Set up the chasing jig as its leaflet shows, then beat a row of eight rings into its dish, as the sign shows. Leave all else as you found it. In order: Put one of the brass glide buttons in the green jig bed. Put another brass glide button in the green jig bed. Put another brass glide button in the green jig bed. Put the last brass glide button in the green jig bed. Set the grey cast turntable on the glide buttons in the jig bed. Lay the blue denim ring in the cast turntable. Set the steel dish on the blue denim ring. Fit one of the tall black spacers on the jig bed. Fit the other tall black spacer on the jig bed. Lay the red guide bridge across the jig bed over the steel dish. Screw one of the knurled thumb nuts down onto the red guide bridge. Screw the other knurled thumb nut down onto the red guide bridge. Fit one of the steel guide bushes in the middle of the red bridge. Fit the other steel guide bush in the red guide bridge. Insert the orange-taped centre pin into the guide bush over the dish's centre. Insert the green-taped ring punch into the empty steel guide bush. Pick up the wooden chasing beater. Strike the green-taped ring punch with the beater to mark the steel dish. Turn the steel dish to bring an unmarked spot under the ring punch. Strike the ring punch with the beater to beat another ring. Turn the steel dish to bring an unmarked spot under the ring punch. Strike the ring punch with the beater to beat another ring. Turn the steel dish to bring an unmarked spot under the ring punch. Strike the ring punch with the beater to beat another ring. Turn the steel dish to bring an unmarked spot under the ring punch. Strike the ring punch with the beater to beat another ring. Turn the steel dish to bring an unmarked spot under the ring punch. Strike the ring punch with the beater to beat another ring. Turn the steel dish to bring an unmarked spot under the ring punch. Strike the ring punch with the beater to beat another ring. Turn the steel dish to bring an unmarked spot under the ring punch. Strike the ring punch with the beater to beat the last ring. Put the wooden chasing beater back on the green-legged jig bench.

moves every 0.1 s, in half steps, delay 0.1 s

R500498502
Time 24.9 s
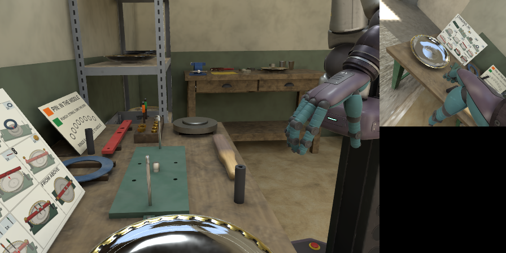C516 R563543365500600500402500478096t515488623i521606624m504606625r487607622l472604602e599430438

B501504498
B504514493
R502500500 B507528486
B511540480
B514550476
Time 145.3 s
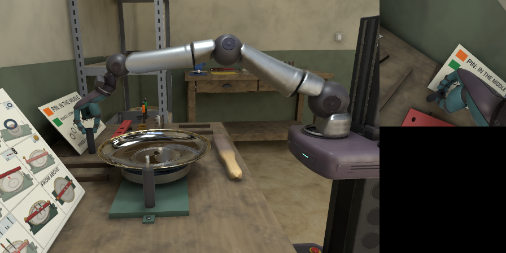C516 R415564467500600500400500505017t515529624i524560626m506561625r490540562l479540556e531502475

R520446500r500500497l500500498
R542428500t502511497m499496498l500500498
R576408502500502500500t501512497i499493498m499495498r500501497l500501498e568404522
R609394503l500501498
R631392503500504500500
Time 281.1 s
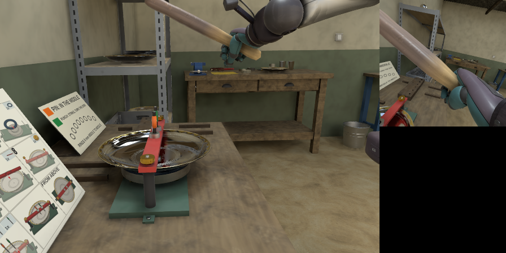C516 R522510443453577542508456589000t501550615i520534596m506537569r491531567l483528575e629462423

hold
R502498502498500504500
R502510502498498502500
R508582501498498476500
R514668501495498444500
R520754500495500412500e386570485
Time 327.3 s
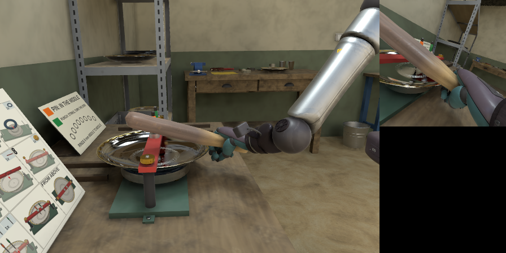C516 R513571418446580525469453583000t501550617i520531594m500539571r490531568l482528576e608480407

R489504487498508500500i500500503
R488506481498510500500
R488504481498508498500i499500503
R487504485498508498500i498499502m498500494
R487504491i498498500
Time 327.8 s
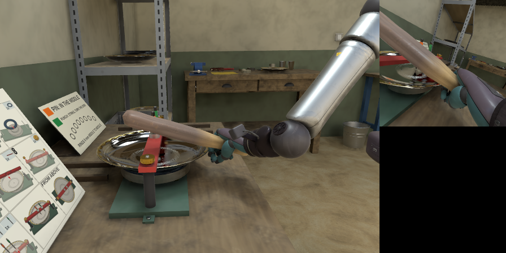C516 R512571415447580529475453585000t502550617i520532597m500539571r490531568l482528576e606483405

R490504497i498497498
hold
hold
R512500499e501494510
R534498497
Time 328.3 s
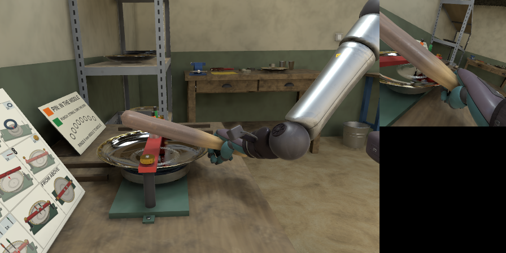C516 R512571414447580530476453585000t501550617i518531597m500540571r490531568l482528576e605484404

R567494514498506494500
R597488534496512494500
R613486553495518492500
R616490563495522492500
R614494569495522490500
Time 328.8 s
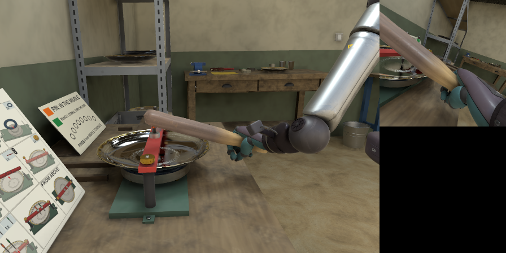C516 R528571419453582531480455587000t501550617i518532598m500540571r490531568l482528576e611477407

R614498571495524490500
R610502569493532487500
R606506565491540485500e517478535
R600512564488548481500e505486534
R596516562488554479500e497494530
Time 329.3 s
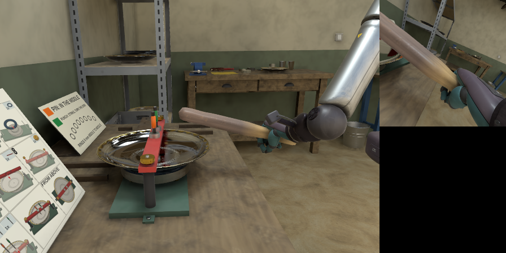C516 R552572433468588536496461592000t501550617i518532598m500540571r490531568l482528576e619469413

R594520562488556477500
R593522560488556475500
R587530557488554477500
R572542550488550479500
R539570535493534487500
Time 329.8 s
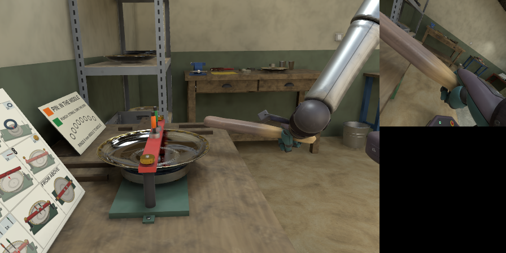C516 R572578446499594535526466590000t501550617i518532598m500540571r490531568l482528576e618468420

R498590520
R450584506500506498500e419572491
R418558501
R416532499
R430516500
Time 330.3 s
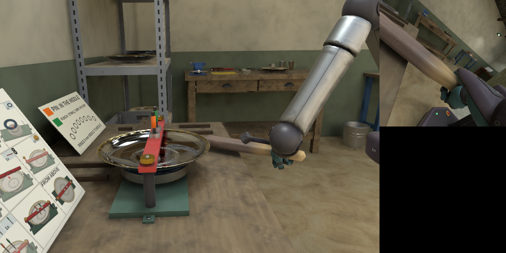C516 R566594449508594533535466588000t501550617i518532598m500540571r490531568l482528576e604480419

R456512500i502499496
R474514500
Ri502498495
R496504500i501496494
Ri500494494
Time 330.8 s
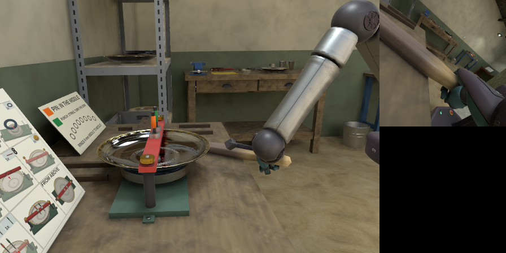C516 R558597449508594533535467588000t501550617i521533595m500540571r490531568l482528576e598487419

Ri498494497
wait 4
R502496500
hold
hold
R500498502t501508497i500501500m499500497r500500498l502500499
Rt501500500i500501500m500500499r500500499l500499500
Rt500498501i500501501m500501501r500501501l499501501
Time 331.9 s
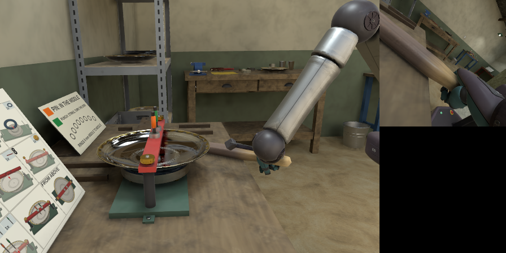C516 R558597448508594533535467588000t501550617i519532596m500539571r490531568l481528576e598487419

R502498500500500500500t499497500i500501501m500502501r500502501
R502498500t500485503i501514514m504506519r499508518l497513515
Rt505474505i502531524m506520540r499518534l495539531
Rt506469504i502541523m505526543r499532542l495556527
Rt510476503i500529513m501528529r499528528l497534515
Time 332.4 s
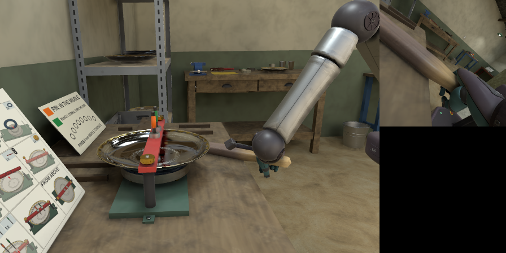C516 R558597448508594533535467588000t503532621i521548612m504545594r489538589l478542595e598487419

Rt507491501i500515504m499518510r499520514l498512502
Rt506500501m498512505r499517507l499503500
Ri500503500m499508503r500514504
Rm499506503l499504500
R502494502496498502500r500504501l500502500
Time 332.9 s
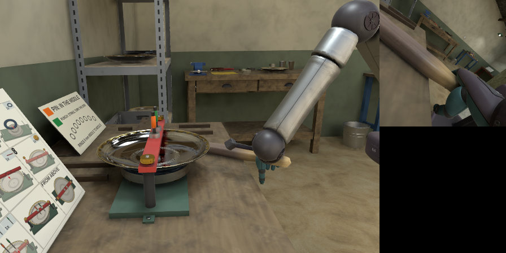C516 R558597448508594533535467588050t514513624i521578625m504577624r488576621l473580610e598487419

R500484500486496503500
R498468498474490506500
R498452496460486507500
R498444494454484508500
R496444494453484508500
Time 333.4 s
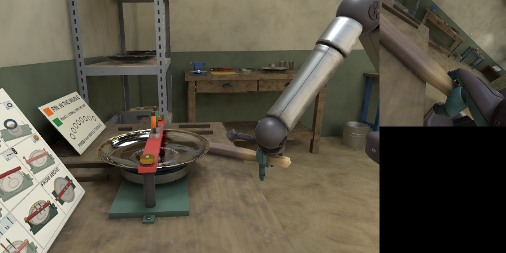C516 R557593447504598521531479593051t515513625i521580625m504580625r488580622l473582610e603480423

R496452494458486508500
R496462496468490507500
R498470498476492506500
R498476498482494504500e529480530
R500482498486494503500
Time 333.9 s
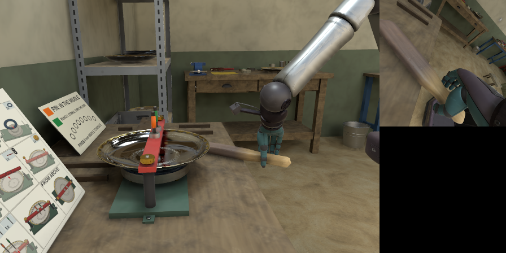C516 R556583445498600493522508597051t515513625i521580625m504580625r488580622l473582610e615468433

hold
hold
R502498502
hold
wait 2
Rt500506500i500496501m500495500r500495500l500497500
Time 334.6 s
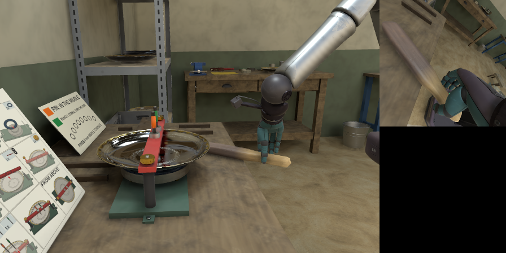C516 R556581444497599487519514597051t515513625i521580625m504580625r488580622l473582610e618466436

R502498502
Ri500495500m500495500r500495500l500497500
Rt500504500i500494500m500495500r500495500l500497500
R502500500t500504500i500494500m500495500r500495500l500497500
Rt500504500i500498500m500495500r500495500l500497500
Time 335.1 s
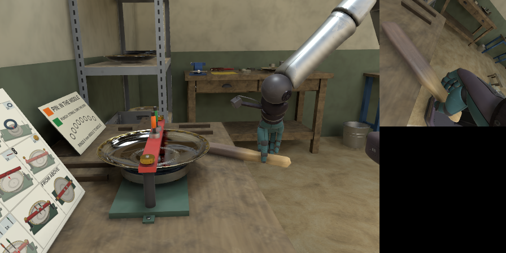C516 R556581445497599487520514597038t515520625i521573626m504572625r488573622l473578610e618466437

Rt500499500i500500499m500495500r500495500l500496500
R500500500498502500500m500495500r500495500
R494500497498510500500m500495500r500495500l500496500
R485500489500520500500t500507499i500498500m500499500r500498500l500494500
R472500480500532500500t501518496i500493499m500498498
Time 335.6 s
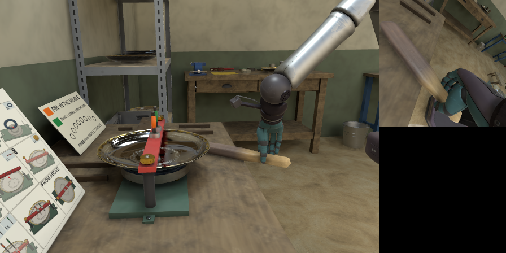C516 R555581444497599486523514596036t515518625i521573625m504566626r488565622l472572610e618466437

R462498475500544500500t502521495i499492499m500497498
R455498472500552500500t502521495i499489498m500494498
R453500472500556500500t503522494i499487497m501491497
R456500476498556500500t503524493i500485497m501490497
R456500480498558500500t503525492i500484496m501489496
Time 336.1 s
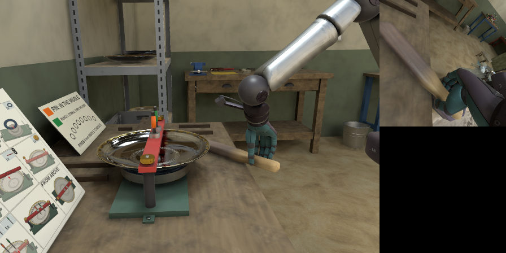C516 R547581438493599489554514583031t515524624i521573625m504568625r488565622l472568610e609473434

R452500482498558500500t503528491i500483496
R448500482500558500500m500489496e446556501
R445500485500554500500t504530490i499482495m500487496r500498500l500498500
R445500489500552502500
R455500492500542502500
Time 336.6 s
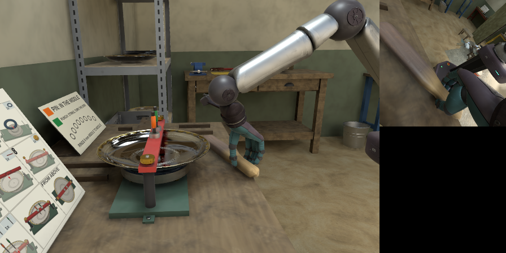C516 R535581434489599492584513553031t515525624i521572625m504568625r488565622l472567610e597484432

R467500495500530502500
R482500498498516500500
hold
hold
R502500502500500502500t500530490
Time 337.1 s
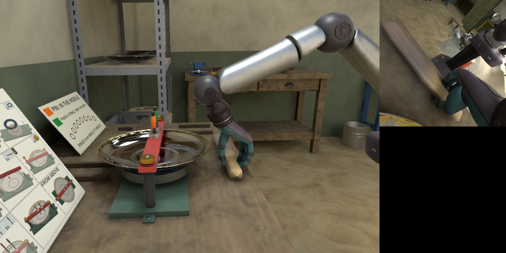C516 R530581434488599494592513537030t517524624i520572625m504567625r488563622l472566610e592492433

hold
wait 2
R500498500t500516496i500491498m500494498
Rt501500500i500499500m500499500
Rt500498500i500502500m500502500r500502500l500502500
Rt500496500i500504500m500504500r500505500l500505500
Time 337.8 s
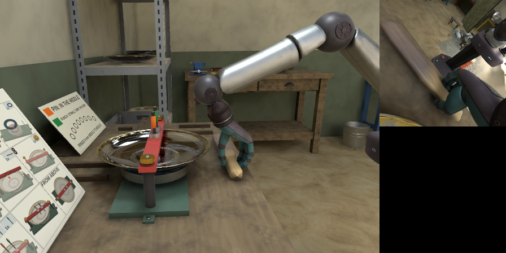C516 R530581434487599495592514537032t516523624i520573625m503568626r488563622l472566610e592492432

Rt499490500i500511500m500513500r500513500l500514500
R502496502t499487499i500513500m500514499r500512500l500517500
R504476504t499492500i500506500m501510500r500511500
R512452505i501499500m501503500r500508500
R531422505500494500500t499501500
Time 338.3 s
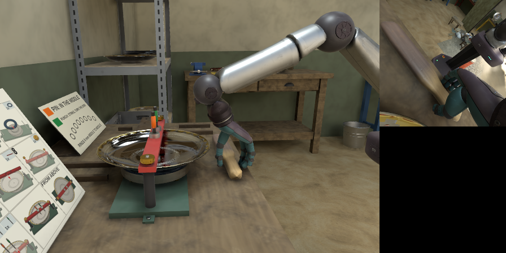C516 R530580434487599495592514537058t516511624i520586625m504582625r488578622l472584610e592491432

R553406506500486500500t500501500
R577404504500478500500i500499500
R591414504500472500500e591410508
R585434503500474500500
R564452503500478500500
